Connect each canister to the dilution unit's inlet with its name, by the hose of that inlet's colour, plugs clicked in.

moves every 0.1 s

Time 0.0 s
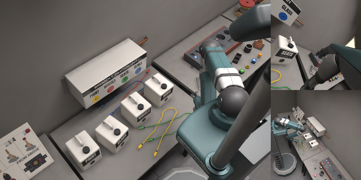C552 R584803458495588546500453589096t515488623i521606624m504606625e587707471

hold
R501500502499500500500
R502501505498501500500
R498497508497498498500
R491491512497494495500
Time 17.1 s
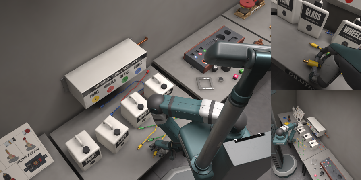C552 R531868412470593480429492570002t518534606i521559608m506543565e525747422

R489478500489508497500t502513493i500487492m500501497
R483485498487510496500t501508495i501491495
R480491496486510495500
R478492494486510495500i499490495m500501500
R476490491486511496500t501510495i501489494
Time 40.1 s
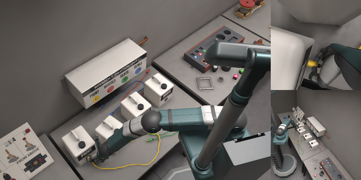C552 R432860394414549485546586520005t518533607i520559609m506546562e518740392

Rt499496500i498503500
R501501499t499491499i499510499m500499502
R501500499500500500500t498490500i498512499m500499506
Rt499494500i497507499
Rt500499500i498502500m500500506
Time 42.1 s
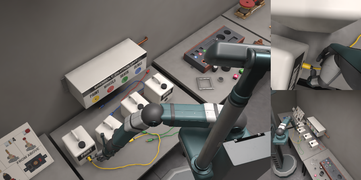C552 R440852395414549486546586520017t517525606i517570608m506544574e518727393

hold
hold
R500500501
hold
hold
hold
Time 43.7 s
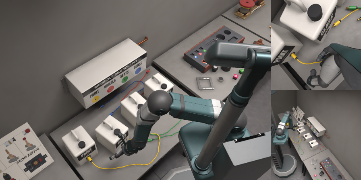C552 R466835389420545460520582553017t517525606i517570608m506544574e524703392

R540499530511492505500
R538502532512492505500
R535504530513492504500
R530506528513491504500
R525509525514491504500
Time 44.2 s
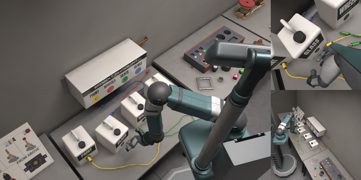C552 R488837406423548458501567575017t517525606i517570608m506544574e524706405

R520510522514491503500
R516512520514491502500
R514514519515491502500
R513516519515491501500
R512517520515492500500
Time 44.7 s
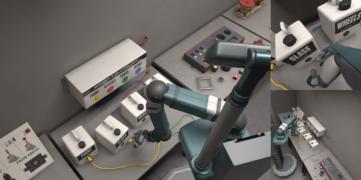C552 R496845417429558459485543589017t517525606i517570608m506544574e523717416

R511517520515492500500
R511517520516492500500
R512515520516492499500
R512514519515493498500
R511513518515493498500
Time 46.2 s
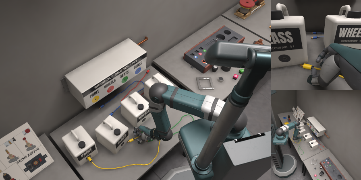C552 R498864434441577475461501592012t517528605i517566607m506544574e528738430

R481518499t501505498i501494498m500500499
R488519498500498500500t500500501i500500501m500500501
R495512498t501503499i501495498m500500499
Rt500498501i500502501m500500501
R500500500
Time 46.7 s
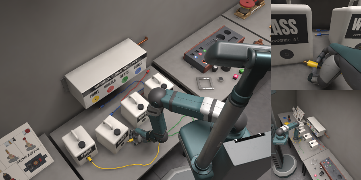C552 R494870433442577473459501591008t518530606i518564607m506543573e527744428

Rm500500502
hold
R500499500
R500498500t500505500i500495500
hold
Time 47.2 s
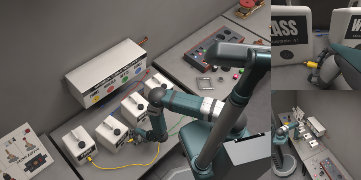C552 R494869433442577473459501591007t518531606i518563608m506543574e527743428

Ri500495500
Rt500499500i501495500
Rt500498500i500499500
Rt501507496i502492495m500500498
Rt502517491i503484490m500500497
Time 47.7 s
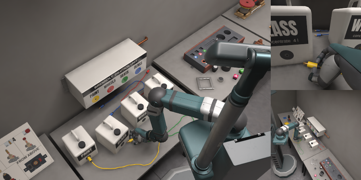C552 R494869433442577473459501591004t518532606i519559607m506543574e527743428

Rt503522487i504480486m500500497
Rt502521489i503481488m500500497
Rt502517491i503484490m500500497
R500500501t502519489i503482489m500500497
Rt502521487i504480487m500500497
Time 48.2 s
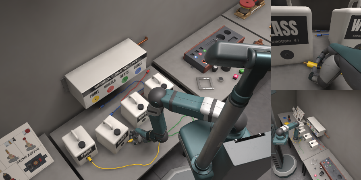C552 R494869433442577473459500591003t518533607i518559608m506543568e527743428

Rt503522486i505479485m500500497
Rt502517490i504483489
Rt500506497i501494497m500500501
Rt500499500i500501500m500500502
Rt500496501i500503500
Rt500494502i500506500
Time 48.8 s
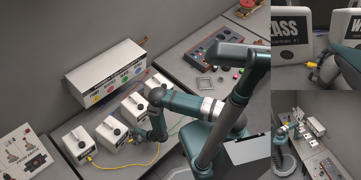C552 R494869433442577473459500591005t518531607i518560608m506543568e527743428

hold
Rt500499499i499504500m500500502
Rm500500504
Rm500500505
hold
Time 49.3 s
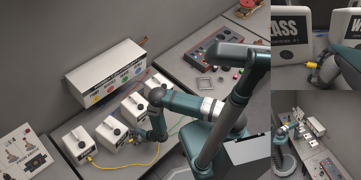C552 R494869433442577473459501591011t518528607i517566608m506543572e527743428

Rm500501503
R499501500
R498502500t500505500i501494500
R498502499m500500501
Ri501494500
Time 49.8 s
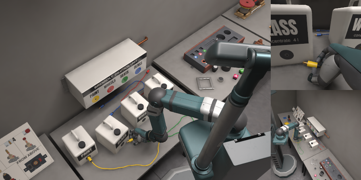C552 R493869433442577473459501591006t518531607i518562608m506544574e527744428

hold
Rt500505496i501491495m500500499
Rt501514492i503483490m500500497
Rt503522487i505478485m500500497
Rt503522487m500500497
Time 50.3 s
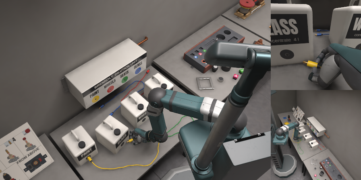C552 R493870433442577473459501591003t518532607i519558607m506543571e527744427

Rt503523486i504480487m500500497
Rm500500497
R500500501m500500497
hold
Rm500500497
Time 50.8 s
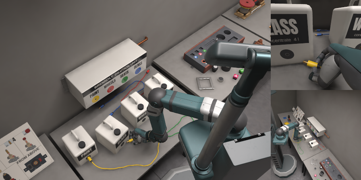C552 R493870433442577473459501591003t517533607i518558607m506543566e527744427

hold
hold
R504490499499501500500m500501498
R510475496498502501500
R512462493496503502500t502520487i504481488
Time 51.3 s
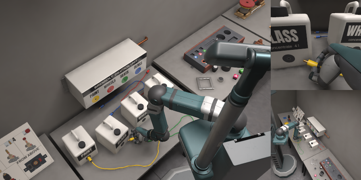C552 R496862432440576473461502592002t518534606i518558607m506544563e527739428

R510453491494504503500m500501499
R505450488492504504500t503521487i505479486
R499450484491504504500
R493452480490503504500
R488455477489502503500
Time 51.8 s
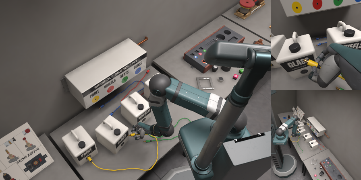C552 R496835424433566466467515593003t519534606i518558607m506545562e526715423

R481461473489500501500
R474467469489499500500
R468474467490497498500
R464480465491497496500
R460484467491497495500
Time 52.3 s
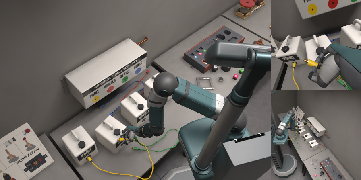C552 R480820407437561452465533587003t519533607i518558607m506545562e529694408

R457487470491499494500
R455488478490502493500
R455488490490506492500
R461487503490510493500
R469487515490513494500
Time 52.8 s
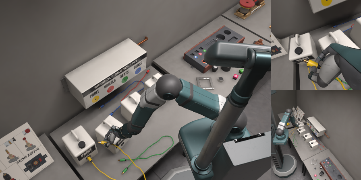C552 R457813401439559447480553582003t520533607i518558607m506545562e531688400

R476488525491515494500
R481489530491516495500
R486491533492516495500t500522486
R489493534492516495500
R493493535493516496500
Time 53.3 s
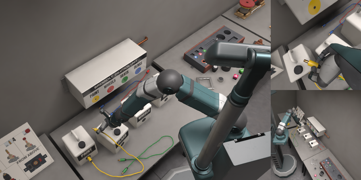C552 R447808417430557457509567574003t519533607i518558607m506545562e532688406

R496494535493516496500
R499494536493516496500
R502494535493517496500
R505494534493517496500
R508493533493517496500t500520487i504480487
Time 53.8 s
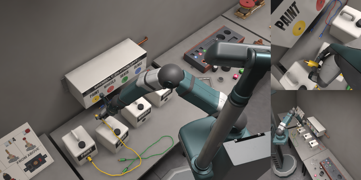C552 R448805436423558473536574557003t519533607i518558607m506545562e534688413

R508493533494517496500t500518489i504482489
R507493533494516497500t499515491i503485491
R502494533495515497500t498511494i502488494m500500499
R496495531496512498500t498510494i502489494
R495497523498508499500m500500501
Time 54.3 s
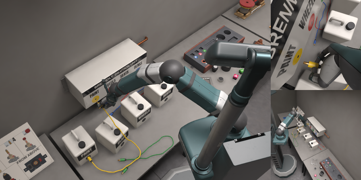C552 R448802454421560488552576538004t517532607i518558608m506545561e536689420

Rm500500501
hold
hold
hold
hold
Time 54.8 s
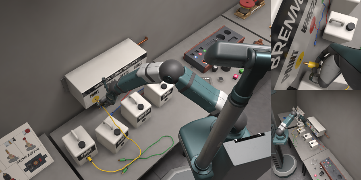C552 R448802455421560489553577537004t516532607i518558608m506545562e536690421

hold
hold
hold
hold
hold
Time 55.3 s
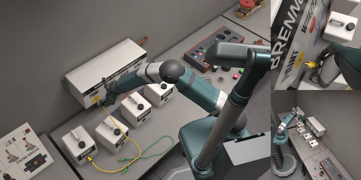C552 R448802455421560489553577537004t516532607i518558608m506545562e536690421

hold
hold
hold
hold
hold
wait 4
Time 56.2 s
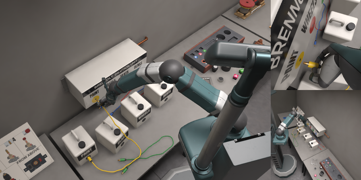C552 R448802455421560489553577537004t516532607i518558608m506545562e536690421

hold
Rt502511494
hold
hold
hold
hold
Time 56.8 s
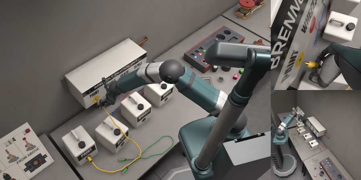C552 R448802455421560489553577537005t517532607i518558608m506545562e536690421

hold
hold
hold
hold
hold
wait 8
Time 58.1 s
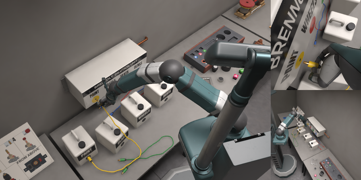C552 R448802455421560489553577537005t518532607i518558608m506545562e536690421

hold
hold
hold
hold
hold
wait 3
